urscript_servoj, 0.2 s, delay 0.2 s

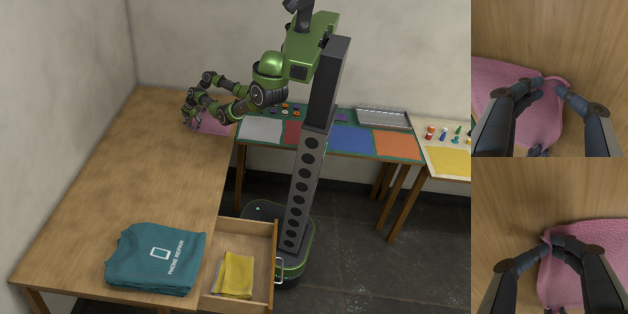R joints 14 25 69 21 -64 148, 648 -328 776, -9 3 -100, -96 -25 8, 1, tips 0 -8 141, 12 10 144, -12 10 144. L joints -35 40 45 -20 -67 -125, 599 -130 784, -21 -9 -97, 94 24 -23, 17, tips 0 17 144, 12 -17 146, -12 -17 147. Torso joints 608. Base. Camera -242 1482 2113, 25 -72 -65, -93 -37 5
servoj([0.2491, 0.4300, 1.1959, 0.3623, -1.1148, 2.5806]) # right
rq_move(254) # right
set_thumb([0.000, -0.008, 0.141]) # right
set_index([0.012, 0.010, 0.144]) # right
set_middle([-0.012, 0.010, 0.144]) # right
servoj([-0.6076, 0.6940, 0.7894, -0.3578, -1.1645, -2.1785]) # left
rq_move(220) # left
set_thumb([0.000, 0.017, 0.144]) # left
set_index([0.012, -0.017, 0.146]) # left
set_middle([-0.012, -0.017, 0.147]) # left
set_torso([0.608])
set_base([0.000, 0.000, 0.0000])

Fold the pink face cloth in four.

servoj([0.2493, 0.4302, 1.1904, 0.3631, -1.1117, 2.5783]) # right
rq_move(255) # right
set_thumb([0.000, 0.006, 0.134]) # right
set_index([0.012, -0.002, 0.139]) # right
set_middle([-0.012, -0.002, 0.139]) # right
servoj([-0.6372, 0.6280, 0.9062, -0.4918, -1.1467, -2.1149]) # left
rq_move(157) # left
set_thumb([0.000, 0.040, 0.146]) # left
set_index([0.012, -0.026, 0.147]) # left
set_middle([-0.012, -0.026, 0.147]) # left
set_base([0.000, 0.000, 0.0001])
